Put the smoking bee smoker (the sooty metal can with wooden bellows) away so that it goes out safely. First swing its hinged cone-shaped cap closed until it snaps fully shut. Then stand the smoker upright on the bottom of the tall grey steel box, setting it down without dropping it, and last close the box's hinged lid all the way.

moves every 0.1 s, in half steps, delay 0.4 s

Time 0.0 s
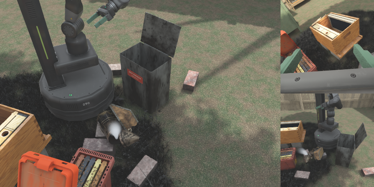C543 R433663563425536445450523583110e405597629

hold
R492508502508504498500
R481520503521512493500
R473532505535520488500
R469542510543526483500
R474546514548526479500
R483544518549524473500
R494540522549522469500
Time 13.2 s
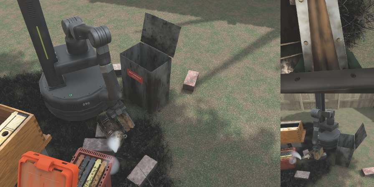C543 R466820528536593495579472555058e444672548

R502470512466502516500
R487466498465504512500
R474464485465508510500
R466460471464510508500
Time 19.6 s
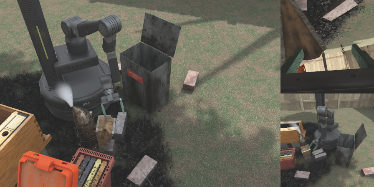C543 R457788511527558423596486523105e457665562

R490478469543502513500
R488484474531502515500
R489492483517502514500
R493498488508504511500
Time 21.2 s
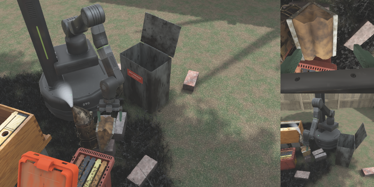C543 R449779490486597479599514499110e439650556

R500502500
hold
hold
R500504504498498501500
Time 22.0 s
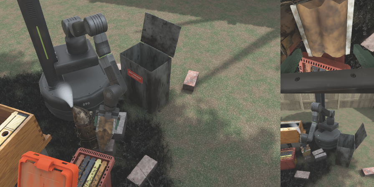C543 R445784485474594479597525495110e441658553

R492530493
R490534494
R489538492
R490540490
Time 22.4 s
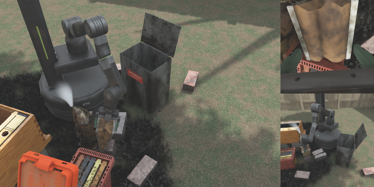C543 R444788485475594478597525497110e441660552

R491536491500500500485
R488520495
R487504500500500500470
R487496500
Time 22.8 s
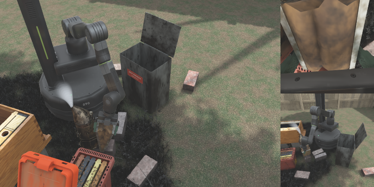C543 R442796483475594478597525497110e441666548

R487494500500500500460
R488494502500500500490
R488496502498500501490
R492496502498500501490
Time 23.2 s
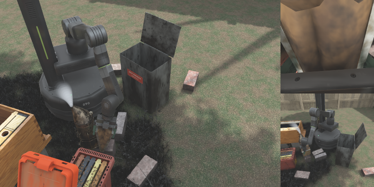C543 R439800482475594478597525497094e440670546

R498498501500500500490
R500498500500500500490
R500498500500500500490
R500498500500500500490
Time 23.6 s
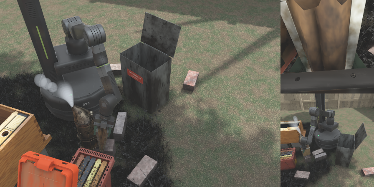C543 R436799482475594478597525497070e438669546

R502498499498502501490
hold
hold
R501498502500500500500
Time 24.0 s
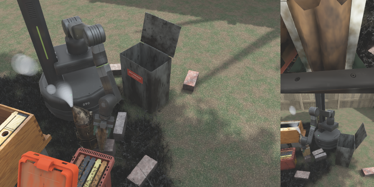C543 R436799482475594478597525497069e438669546

hold
hold
R500498500
R500498500500500500500
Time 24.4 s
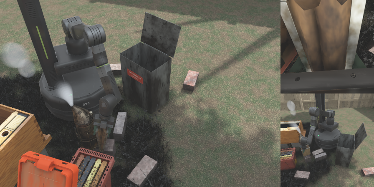C543 R436799482475594478597525496069e438669546

R500494500
R501470502
R501440502
R503414510500504504500
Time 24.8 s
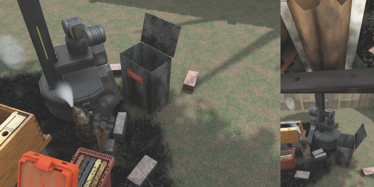C543 R436799482475594478597525497069e438669546

R508400523502508508500
R518396538503512505500
R522398549503516505500
R525402559503520505500
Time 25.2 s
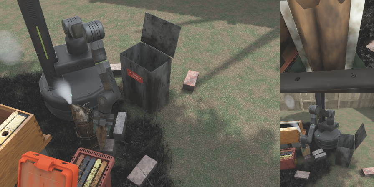C543 R437792482477595477597522496069e437664547

R526404561503520505500
R529408566503520505500
R529410571503520505500
R531412574504522503500
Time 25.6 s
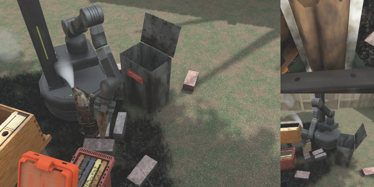C543 R441771491474594480596523485069e437647557

R532416576504522503500
R536422579503520505500
R537426582503520505500
R539430586504522503500
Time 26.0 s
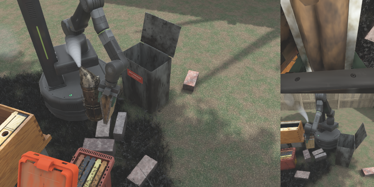C543 R447753505471594484592523470069e437633570

R539434588504522503500
R540438592505522504500
R541444594505522504500
R542450595505520502500
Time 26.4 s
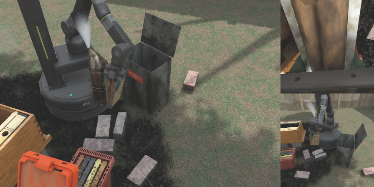C543 R456735524469595490585523453069e436619588

R543452597505520502500
R544456599505522504500
R545462601505522504500
R546468602505520502500
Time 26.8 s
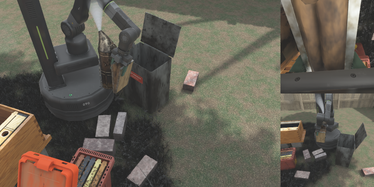C543 R464725542468595494577523441069e435614598

R547472604505520502500
R547476604505520502500
R549480603505518502500
R549484603505518502500
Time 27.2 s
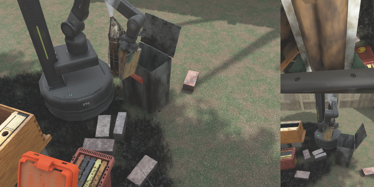C543 R474718563467594500566523429069e434610609

R550486605505518502500
R548490606507518501500
R549494603507518501500
R544498594507518501500
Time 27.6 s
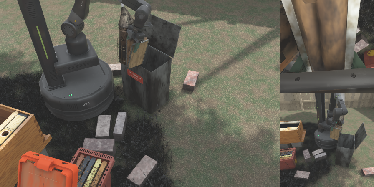C543 R485714585468595504555522420069e435608619

R539498586505514502500
R530498568505510502500
R523498551507508501500
R511496528
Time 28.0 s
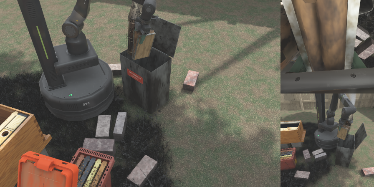C543 R495713606469595509543523413069e438609627

hold
hold
R501492502
R501496502509500500500
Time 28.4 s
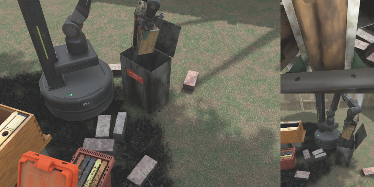C543 R501714620469594512536523409069e442611632

R496518497512500501500
R494544494513498502500
R495566498
R496580502
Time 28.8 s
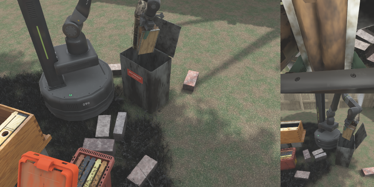C543 R501714620470594512536523410069e442611632

R497588504
R498592505
R500594504
R499594503
